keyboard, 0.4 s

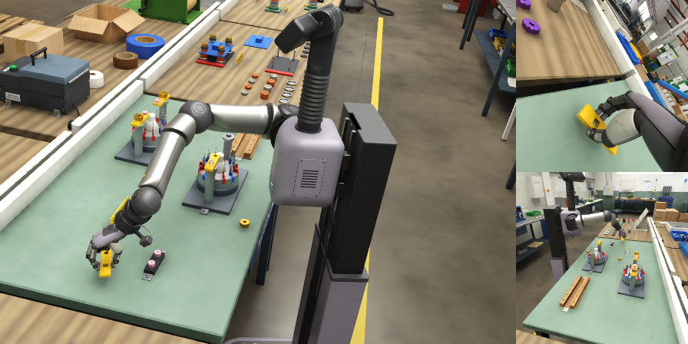R -270 947 1081, 0 100 0, -98 0 -20, 21, tips 13 23 104, 20 57 106, 5 57 105, -8 34 50. Base. Camera 1000, 6 51 86, 99 -11 0

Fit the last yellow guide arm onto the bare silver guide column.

> r12 x15 ring 0 2 -4
